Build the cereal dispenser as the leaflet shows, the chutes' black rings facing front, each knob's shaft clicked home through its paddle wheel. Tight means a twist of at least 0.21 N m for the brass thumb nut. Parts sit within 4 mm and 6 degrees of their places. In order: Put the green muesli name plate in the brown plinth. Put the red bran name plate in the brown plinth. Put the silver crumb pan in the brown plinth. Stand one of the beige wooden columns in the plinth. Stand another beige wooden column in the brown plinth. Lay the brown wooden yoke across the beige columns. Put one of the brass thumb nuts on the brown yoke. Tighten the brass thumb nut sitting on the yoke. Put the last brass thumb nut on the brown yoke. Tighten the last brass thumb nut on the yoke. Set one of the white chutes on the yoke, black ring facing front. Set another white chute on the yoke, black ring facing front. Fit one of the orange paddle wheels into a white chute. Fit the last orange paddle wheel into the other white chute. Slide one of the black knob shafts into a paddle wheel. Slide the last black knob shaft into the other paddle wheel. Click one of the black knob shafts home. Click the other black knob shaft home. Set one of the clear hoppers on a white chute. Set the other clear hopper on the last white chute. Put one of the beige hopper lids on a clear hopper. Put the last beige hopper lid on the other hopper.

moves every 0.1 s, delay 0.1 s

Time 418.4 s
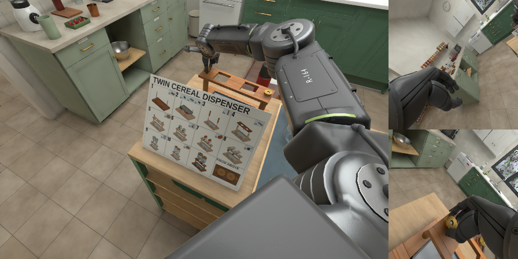C552 R514613421500600500524500597022t508522604i519558605m501555604r491536547l482535543e550548337 L360544295490593536500536407016t513475605i520447605m505446606r492466555l482467550e378538189 E467552

Rt500499500i499502500m499501500
Rt501499500i499502500m500502500
R501499498t501497500i499504500m500503500
Rt503490500i501509500m501511500r500499504l500500502
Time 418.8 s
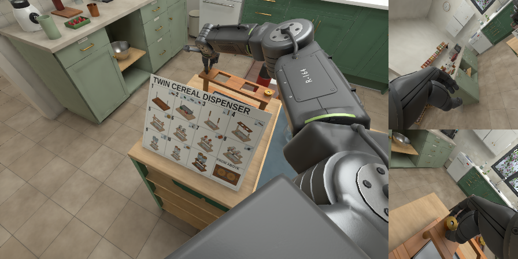C552 R514613421500600500525500597027t508519604i517561605m500558605r491536547l482535543e550548337 L360545295490593536500536407016t513475605i520447605m505446606r492466555l482467550e378538189 E467552

Rt504492500m503510500r500499503l500499503
Rt503496500i502503500m504505500r500498505l501498505
Rt502500500i501499500r500500503l500499503
Ri501498500m502499500r500500503l500500503
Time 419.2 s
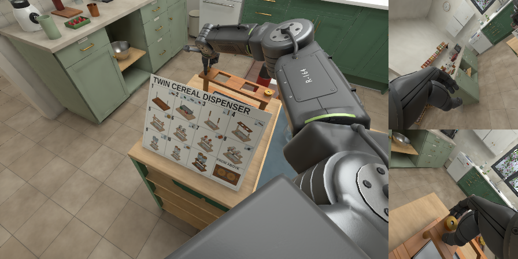C552 R515613421500600500525500597042t512512604i519567605m504566605r492534552l482533547e550548337 L360545295490593536500536407016t513475605i520447605m505446606r492466555l482467550e378538189 E467552

hold
Rr500500502l501499502
Rl500500501
Rl500500501
Rr500499501
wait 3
R502500500
hold
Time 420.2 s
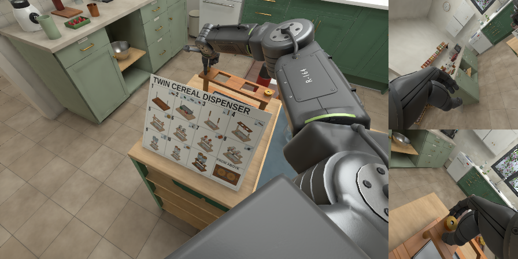C552 R515613421500600500525500597040t512513604i520566605m505566605r492534555l482533550e550548337 L360545295490593536500536407016t513475605i520447605m505446606r492466555l482467550e378538189 E467552

hold
hold
R501485498
R501473498
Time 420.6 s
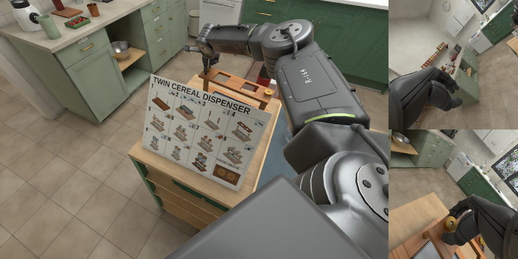C552 R515613421500600500525500597040t512513604i520566605m505566605r492534555l482533550e550548337 L360545295490593536500536407016t513475605i520447605m505446606r492466555l482467550e378538189 E467552

R501473498
R501482498
hold
hold
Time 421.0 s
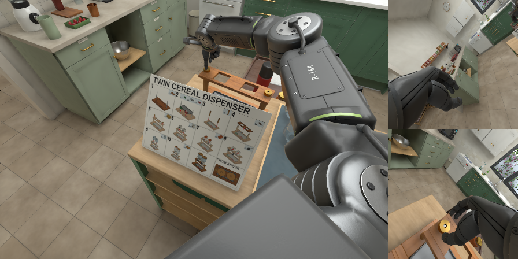C552 R515606421500600500525500597040t512513604i520566605m505566605r492534555l482533550e551545337 L360545295490593536500536407016t513475605i520447605m505446606r492466555l482467550e378538189 E467552

hold
hold
hold
B495496497
B487490492
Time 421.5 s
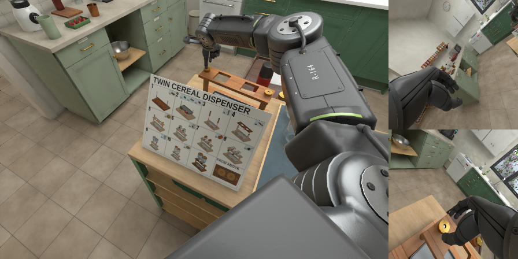C552 R515606421500600500525500597040t512513604i520566605m505566605r492534555l482533550e552545337 L361545295491593536500536407016t513475605i520447605m505446606r492466555l482467550e379538189 E467552

B478483487
B469477482
B462472477
B456468474
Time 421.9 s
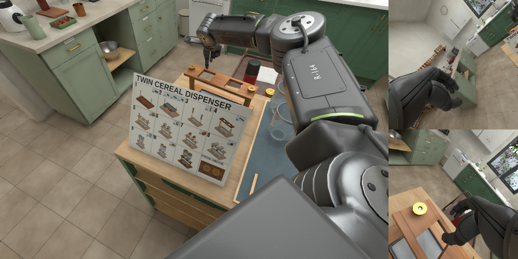C552 R516606421500600500525500597040t512513604i520566605m505566605r492534555l482533550e554544336 L361545295490593536500536407016t513475605i520447605m505446606r492466555l482467550e379538188 E468552

B451465471
B448463470
B448462469
B449462469
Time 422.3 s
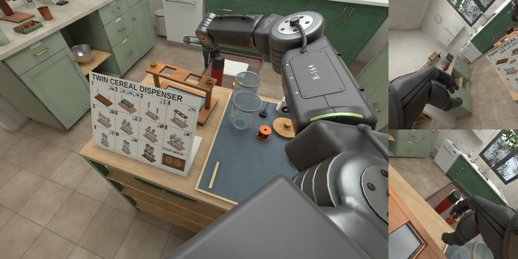C552 R515606421500600500525500597040t512513604i520566605m505566605r492534555l482533550e552545337 L361544295490593536500536407016t513475605i520447605m505446606r492466555l482467550e378538189 E467552

B451464470
B455467473
B460471477
B467476481
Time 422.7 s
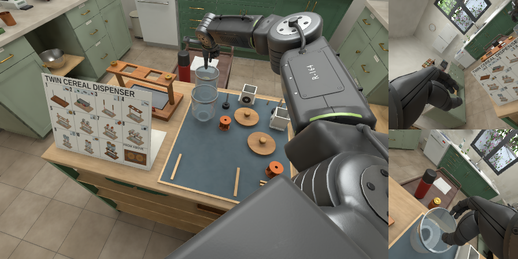C552 R514606421499600500525501597040t512513604i520566605m505566605r492534555l482533550e550545337 L360544295490593536500536407016t513475605i520447605m505446606r492466555l482467550e376538189 E467552

B476482485
B485488490
B493495496
R497500500
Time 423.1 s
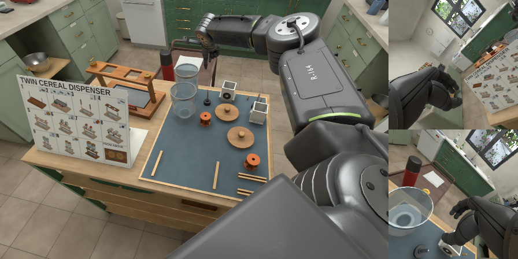C552 R514606422499600500525501597040t512513604i520566605m505566605r492534555l482533550e549545337 L360544296490593536500536407016t513475605i520447605m505446606r492466555l482467550e376538190 E467552

hold
hold
hold
hold
